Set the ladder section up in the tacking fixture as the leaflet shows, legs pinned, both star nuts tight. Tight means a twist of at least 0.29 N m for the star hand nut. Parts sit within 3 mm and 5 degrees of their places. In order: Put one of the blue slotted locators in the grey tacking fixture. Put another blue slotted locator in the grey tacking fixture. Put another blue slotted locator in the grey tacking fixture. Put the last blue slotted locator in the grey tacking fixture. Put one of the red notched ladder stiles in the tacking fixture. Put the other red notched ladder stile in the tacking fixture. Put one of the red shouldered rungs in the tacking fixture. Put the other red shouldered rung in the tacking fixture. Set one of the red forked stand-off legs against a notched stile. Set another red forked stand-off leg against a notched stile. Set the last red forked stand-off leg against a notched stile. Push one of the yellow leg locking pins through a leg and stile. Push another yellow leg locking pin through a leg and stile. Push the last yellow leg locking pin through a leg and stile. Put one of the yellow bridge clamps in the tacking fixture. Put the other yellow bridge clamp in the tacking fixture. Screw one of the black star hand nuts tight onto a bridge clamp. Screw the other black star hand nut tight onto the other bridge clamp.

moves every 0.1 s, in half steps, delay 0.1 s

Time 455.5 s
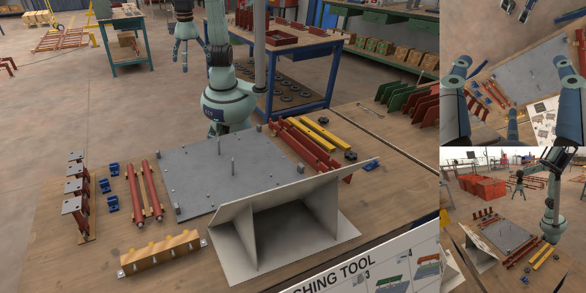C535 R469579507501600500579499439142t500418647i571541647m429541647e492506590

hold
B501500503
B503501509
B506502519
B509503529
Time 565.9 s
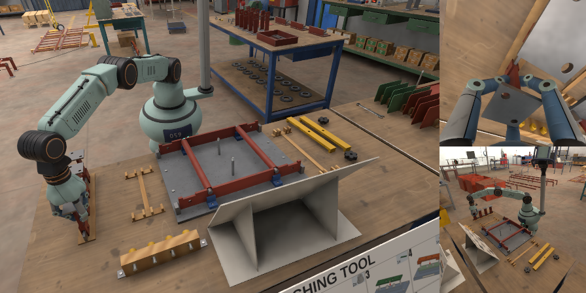C535 R392648377501600500593500537006t500487645i508506642m492506642e414571460

Rt500520489i486488490m514489490
Ri487488490m513488490
Rt500520488
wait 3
Ri488487490m512487490
R502498501
hold
hold
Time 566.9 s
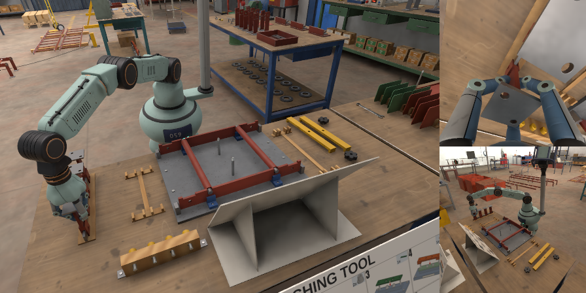C535 R392648377500600500593500537003t500487645i506506642m494506641e414570460

R500476500t500521487i488486490m511486490
R501454502
R501442504500504500500
R502438506500510500500t500522486i489486490
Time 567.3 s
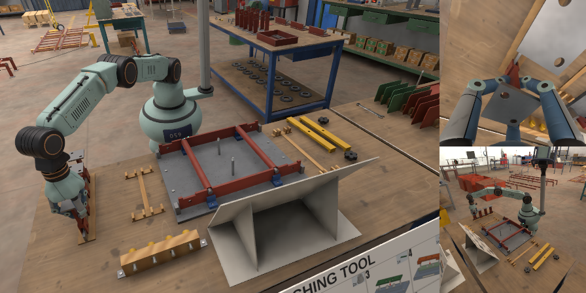C535 R392644377500600500593500537003t500487645i506505642m494505642e415569461

R503444505500512500500
R508454506500514500500
R517468510502514499500
R525476510500516500500
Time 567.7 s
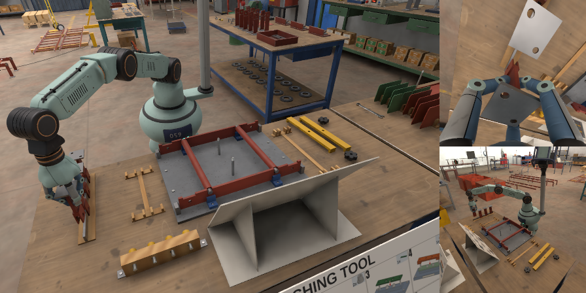C535 R393632379500600500596500528003t500487645i506505642m494505642e415564463

R540480512500522500500i490486490m510485490
R558480516500528500500
R575484519500540500500
R591486521500552500500
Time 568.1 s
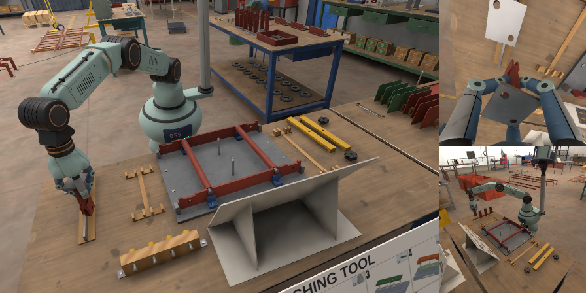C535 R402628381501600500599499512003t500487645i506505642m494505642e420555466

R599490523500560500500
R601494523500564500500i491485491m509485491
R599496521502564499500
R599496523502564499500
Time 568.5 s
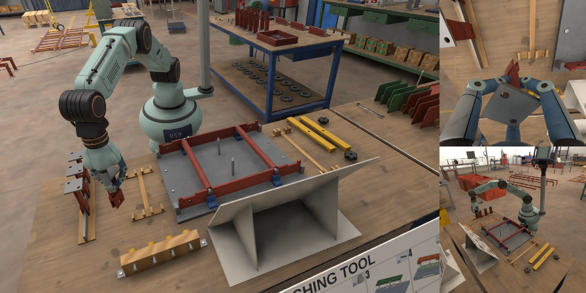C535 R423627386500600500595500469003t500487645i506505642m494505642e431545471

R601496523500564500500
R601496523500562500500
R601496523500558500500
R599496521499552498500t500523485i492485491m508485491
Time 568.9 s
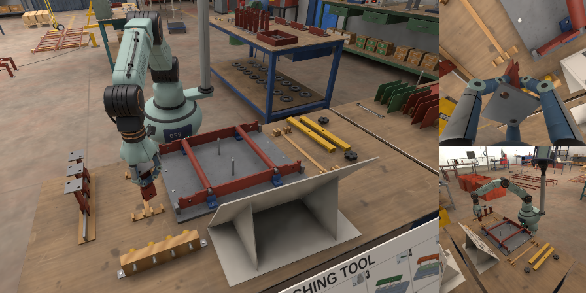C535 R445626391500600500569501428003t500487645i506505642m494505642e442541474

R590496520499544498500
R577498517500534500500
R555498512502520499500i493485492m507485492
R533498508502510499500
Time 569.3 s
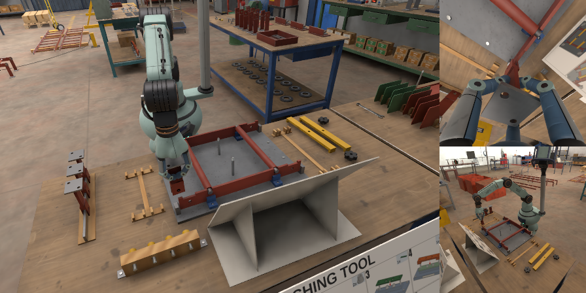C535 R465626395500600500541500409003t500487645i506505642m494505642e450539477

R516502504499506498500
R506508500
hold
R500500500
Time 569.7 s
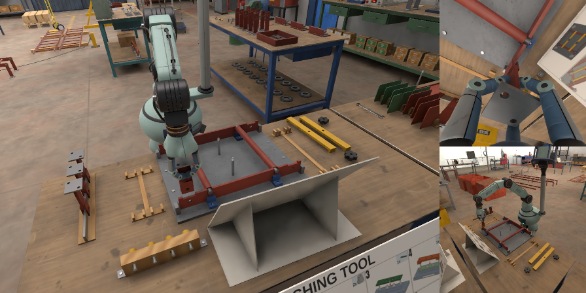C535 R470627396500600501536500407003t500487645i506505642m494505642e452539477

Ri494485492m506484492
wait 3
Rt500524484i495484493m505484493
R498498501
hold
hold
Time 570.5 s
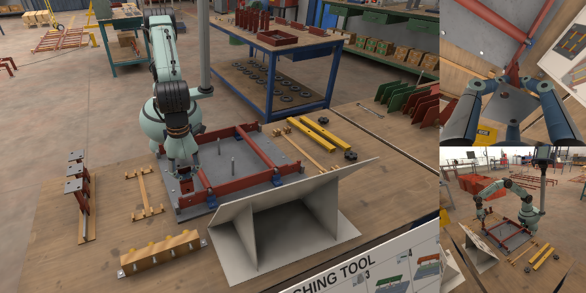C535 R470628396500600501536500407003t500487645i506505642m494505642e452540477

hold
R502500499
R504504499
R504506499501498502500
R503506497i496484493m504484493
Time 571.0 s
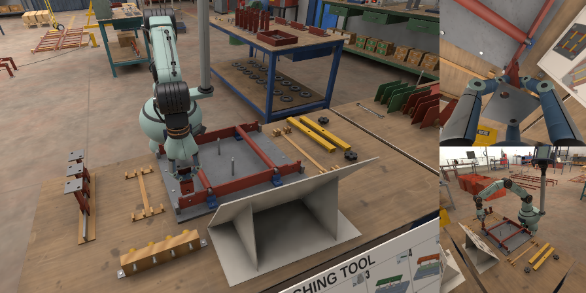C535 R470629396500600501536500407003t500487645i506505642m494505642e452540477

R503506497
R502506499
R502508499
R501508502
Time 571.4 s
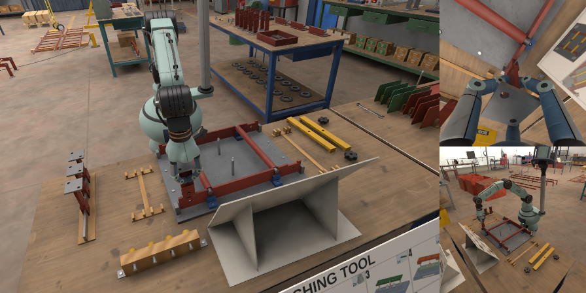C535 R471631395500600501537501407003t500487645i506505642m494505642e453541476

R501508502
R500508500
R500508500
R500510500
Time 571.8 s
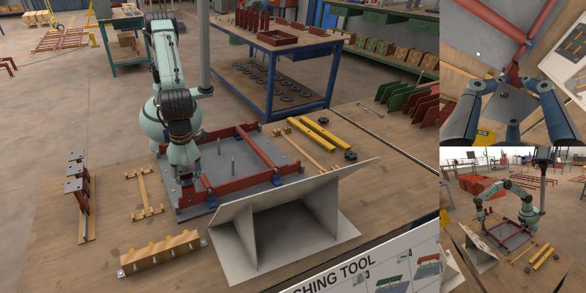C535 R471633395500600501537501407003t500487645i506505642m494505642e453542475

R500498500
hold
hold
hold
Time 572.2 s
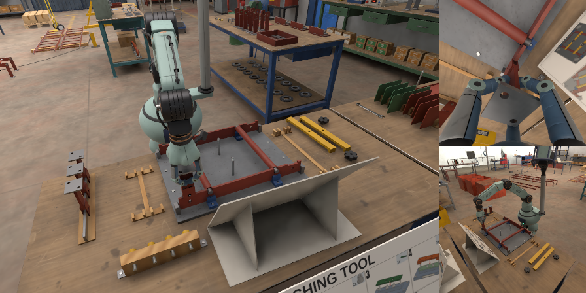C535 R471633395500600501537501407004t500487645i506505642m494505642e453542475

hold
Rt500525483
R500496500
R500494500
R500494500498500501500
hold
R501496502498502499500
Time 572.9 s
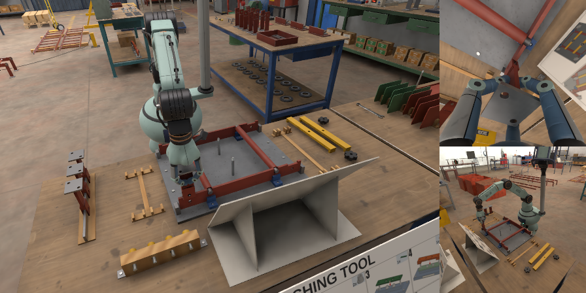C535 R471633395499600500537500407004t500487645i506505642m494505642e453542475

hold
R498498501500500500500
R500502500
R500506500
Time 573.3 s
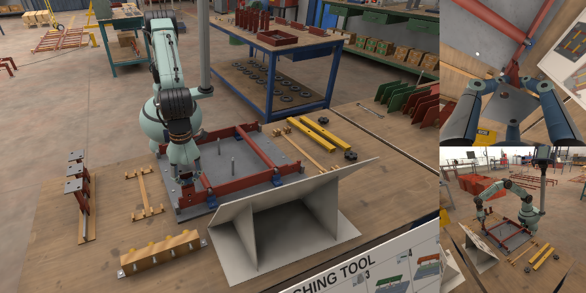C535 R471633395500600499536499407004t500487645i506505642m494505642e453541476

R500508500
R500512500
R500498500
hold
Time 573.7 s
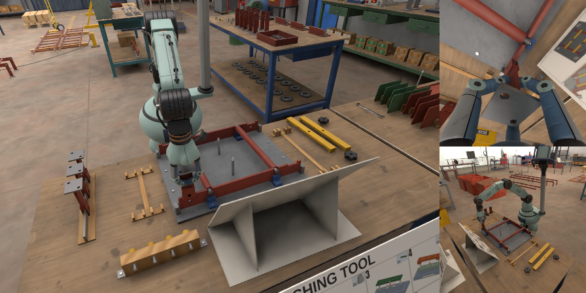C535 R471633395500600499536499407003t500487645i506505642m494505642e453541475

hold
R501498502
hold
hold
